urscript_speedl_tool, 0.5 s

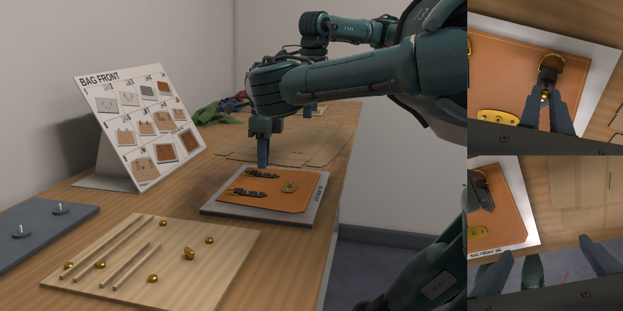R 195 204 1104, 0 100 0, 30 0 95, 92. L 70 316 1017, 0 100 -1, 31 1 95, 13. Base. Camera 371, 0 28 96, 100 1 0

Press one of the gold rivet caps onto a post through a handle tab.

speedl(in_tool([0.000, 0.000, 0.000, 0.00, 0.00, 0.00]), a=5) # right
rq_move(43) # right
speedl(in_tool([0.004, 0.001, 0.018, 0.00, 0.00, 0.00]), a=5) # left
rq_move(255) # left
set_base([0.000, 0.000, 0.000])
